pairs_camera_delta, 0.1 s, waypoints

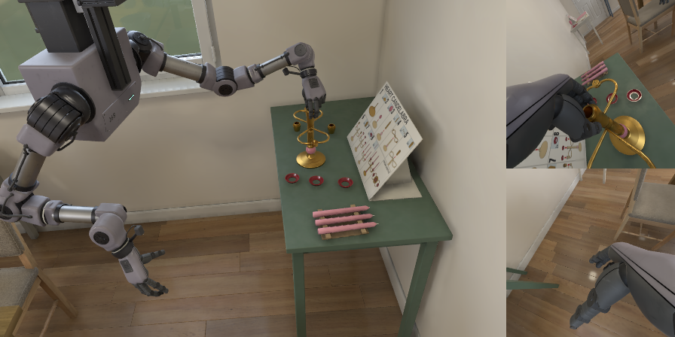R -280 317 1200, 55 27 79, 10 92 -39, 96, tips 15 -12 123, 26 105 124, 5 106 125, -16 106 122, -40 102 103. L 225 -218 1528, 10 77 62, -22 -59 77, 28, tips 15 -25 124, 22 -68 125, 5 -67 125, -12 -42 56, -28 -40 50. Base. Camera 1033, -10 -78 -62

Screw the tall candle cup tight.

R: position x=+0 y=+0 z=+0 rotation rx=-0.3 ry=+0.1 rz=+0.6 thumb thumb_x=+0 thumb_y=+0 thumb_z=+0 index index_x=+0 index_y=+0 index_z=+0 ring ring_x=+0 ring_y=+0 ring_z=+0 | L: position x=+0 y=+3 z=+2 rotation rx=+1.5 ry=+11.3 rz=+9.7 grip=-14 thumb thumb_x=+4 thumb_y=-35 thumb_z=-14 index index_x=-1 index_y=+17 index_z=-5 middle middle_x=+0 middle_y=+15 middle_z=-6 ring ring_x=+0 ring_y=+1 ring_z=+1 little little_x=+0 little_y=+0 little_z=+0 | base forward=+0 left=+0 turn_left=+0.0
